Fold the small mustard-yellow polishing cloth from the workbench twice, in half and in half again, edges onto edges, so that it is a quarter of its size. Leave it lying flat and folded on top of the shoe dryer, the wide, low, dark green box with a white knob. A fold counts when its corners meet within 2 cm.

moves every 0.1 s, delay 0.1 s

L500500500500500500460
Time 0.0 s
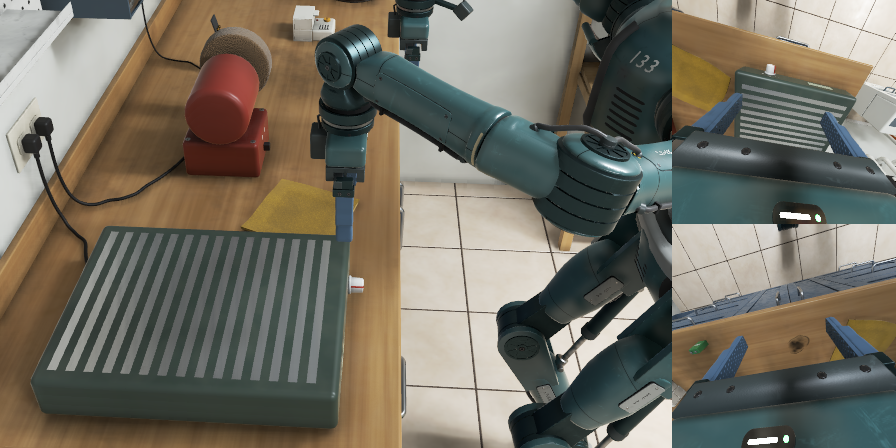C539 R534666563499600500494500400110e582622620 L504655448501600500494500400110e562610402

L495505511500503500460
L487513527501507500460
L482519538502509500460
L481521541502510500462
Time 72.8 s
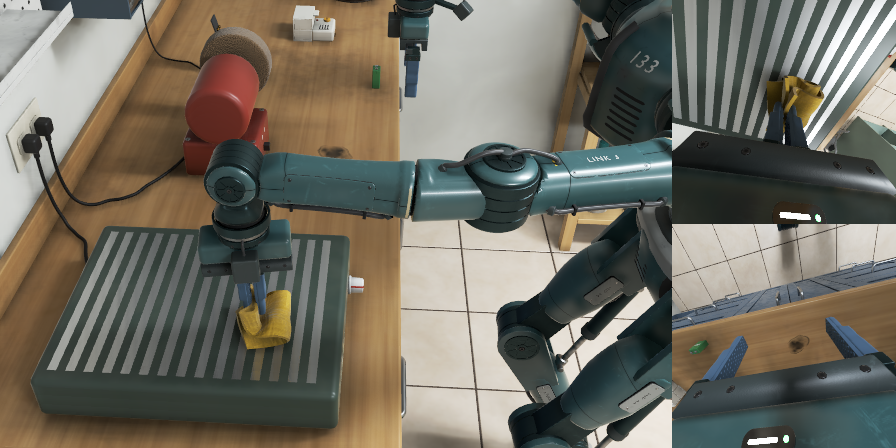C539 R534666563499600500494500400110e582622620 L473682427504600501600496507005e546630429

L496504499
hold
hold
L504493500500500502500
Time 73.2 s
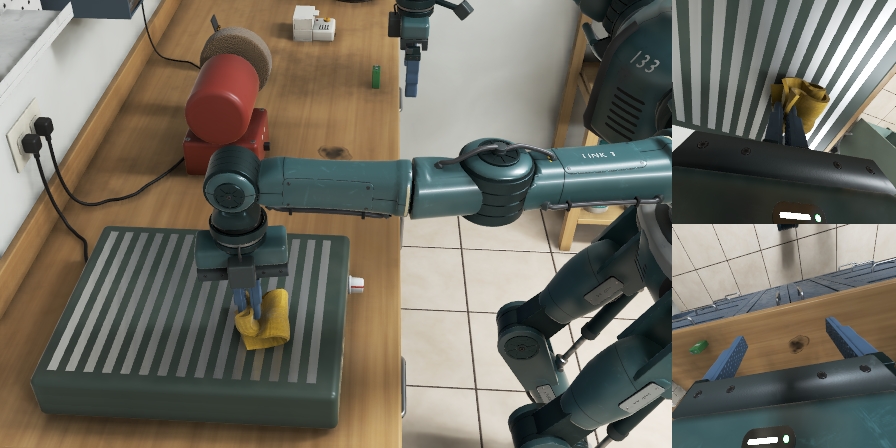C539 R534666563499600500494500400110e582622620 L472683427503600500600497507005e546630431

L510485500500500503500
L516484500500500505500
L520487502500500507500
L523490502500500508500
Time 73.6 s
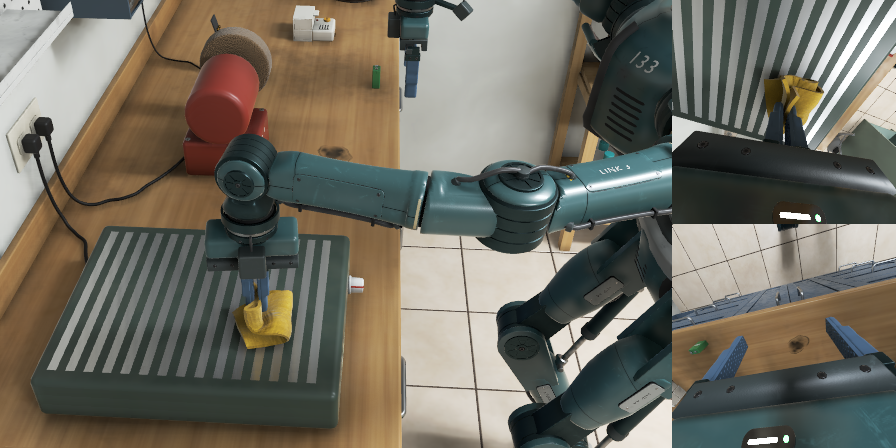C539 R534666563499600500494500400110e582622620 L476678428498600499600502507005e550629415

L527493501500500510500
L529495502499500513500
L529498502499500516500
L525500502499500517500
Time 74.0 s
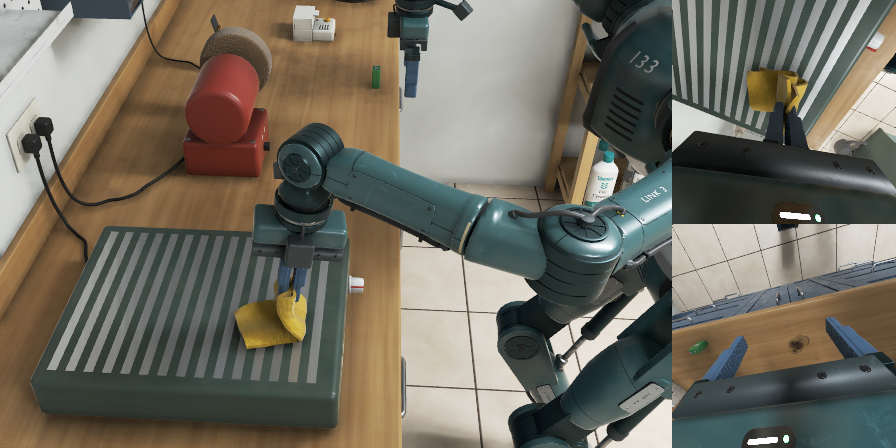C539 R534666563499600500494500400110e582622620 L488675429480598498598520507005e566630391

L520503502499500517500
L516505502499500518500
L515507501499500519500
L514508501499500518500
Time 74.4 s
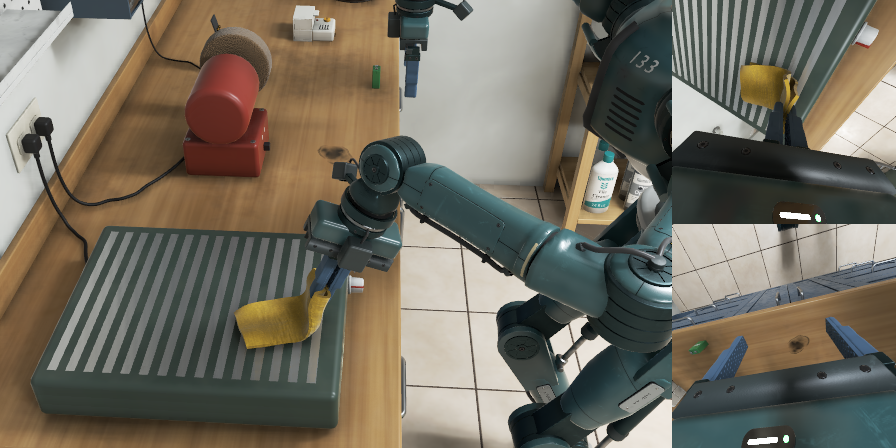C539 R534666563499600500494500400110e582622620 L497677429455589496589545507005e579633380

L512511501498500518500
L510513501498500518500
L510514501499500519500
L509513501499501517521
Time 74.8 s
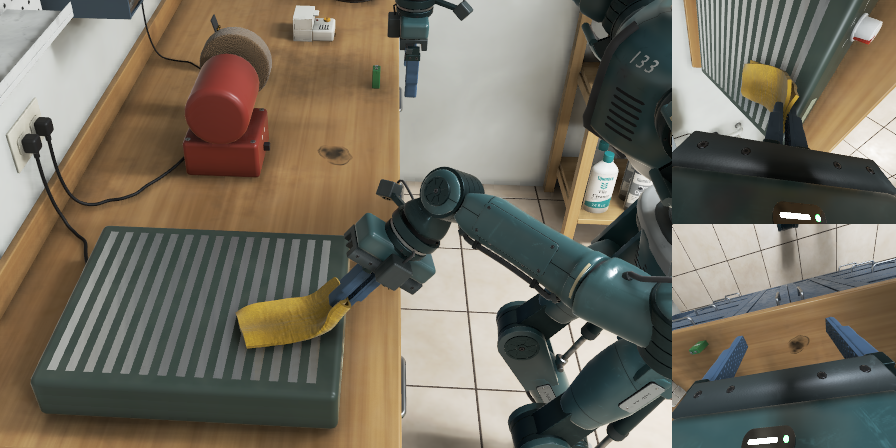C539 R534666563499600500494500400110e582622620 L502681429433574494574567506005e589637375

L506508501499501511500
hold
hold
L500499500
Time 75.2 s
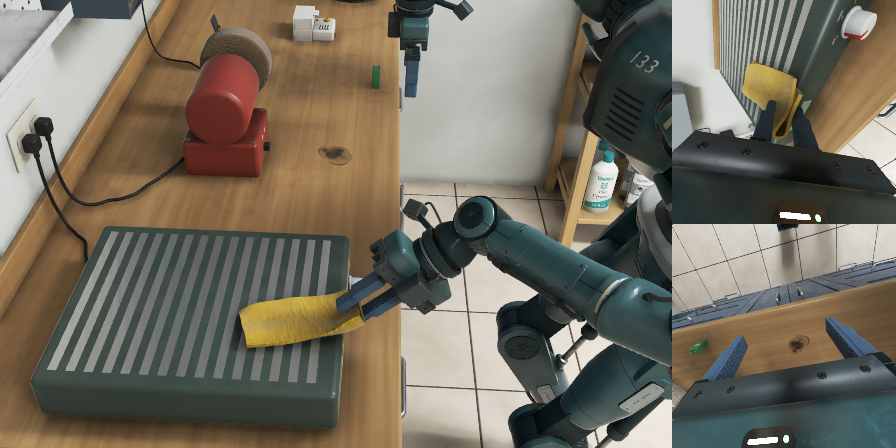C539 R534666563499600500494500400110e582622620 L504684430424564494564577505026e592638374

L506494501
L512489501
L513487502500500497500
L509488502501500493500
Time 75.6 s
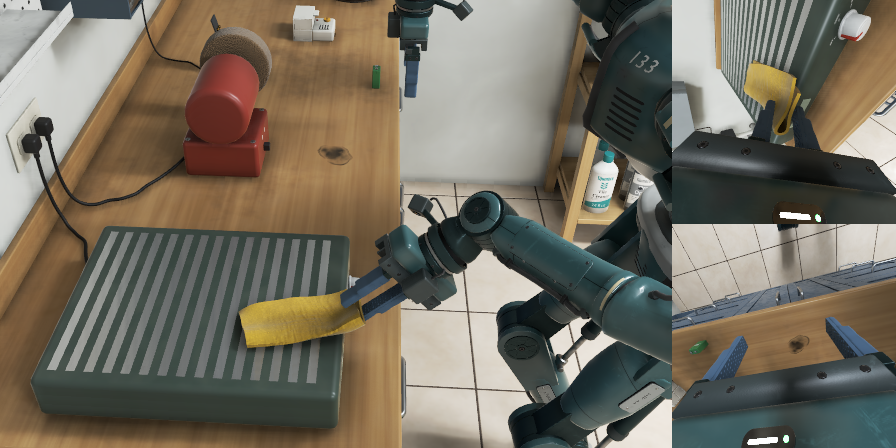C539 R534666563499600500494500400110e582622620 L507682430424564494564577505026e593637374

L502490503501500488500
L496492504501500484500
L494493506501500482500e476491510
L494493506501500482500e474489512
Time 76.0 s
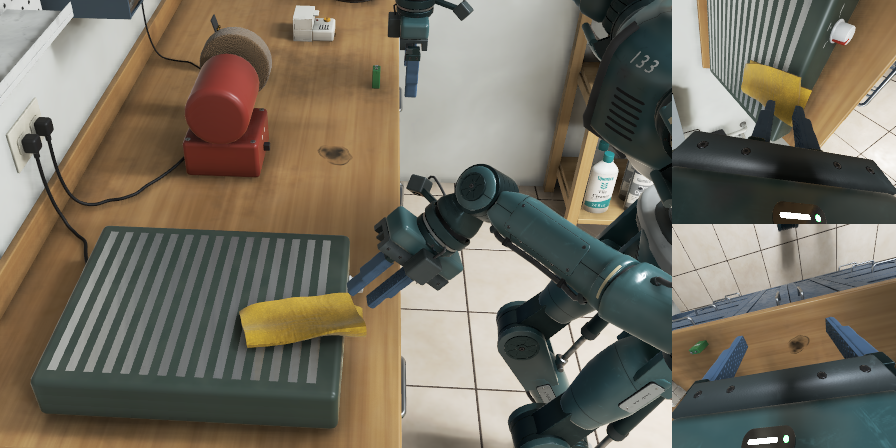C539 R534666563499600500494500400110e582622620 L508677432438578495578563506026e587634376

L493493506501500482500
L492495506502500481500
L490497506502500482500
L489500506501500482500
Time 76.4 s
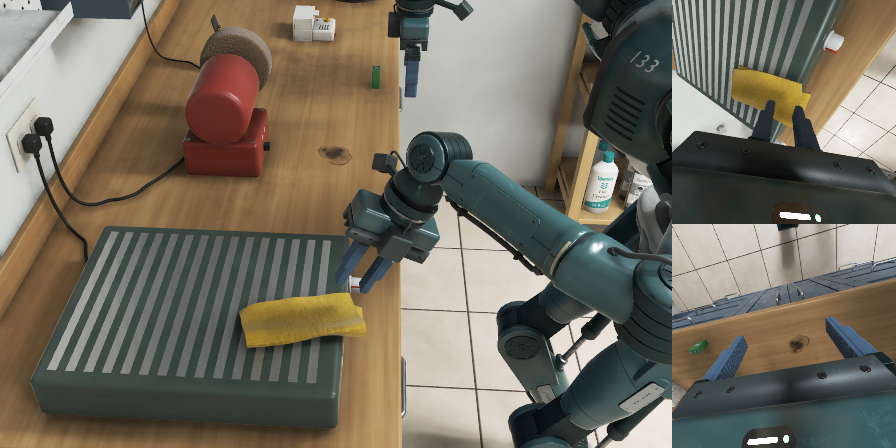C539 R534666563499600500494500400110e582622620 L505675434458591497591542507026e579631381

L487501507501500482500
L487501507501500482500
L487501507501499482500
L488501506501499484500
